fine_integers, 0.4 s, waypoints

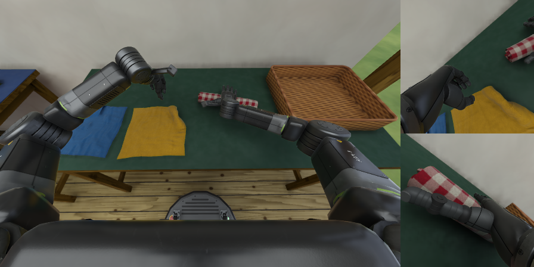R 627 -128 778, 33 -5 -94, 93 -16 34, 96, tips 122 1 31, 27 144 97, 4 153 102, -17 145 97, -40 123 85. L 560 170 917, 0 0 -100, -100 1 0, 25, tips 15 -27 125, 21 -66 125, 4 -66 125, -13 -67 121, -28 -69 109. Base. Head 0 54. Camera 97 1 1332, 52 0 -85, 0 -100 0
62714,-12804,77766,21968,18442,3300,9600,12194,85,3147,2676,14404,9654,427,15295,10156,-1721,14517,9725,-4007,12308,8497,55963,16957,91748,-22106,22290,-51,2456,1503,-2668,12460,2107,-6622,12535,390,-6625,12515,-1261,-6701,12135,-2774,-6864,10914,0,0,0,-11,9494

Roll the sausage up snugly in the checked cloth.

62674,-12743,77658,21978,18477,3181,9600,12221,70,3187,2701,14648,9269,427,15329,10213,-1720,14647,9590,-4009,12313,8427,56083,16930,91703,-22221,22240,5,2516,1543,-2715,12427,2135,-6573,12574,403,-6587,12509,-1265,-6707,12132,-2713,-6893,10870,-40,-64,-2,-9,9484
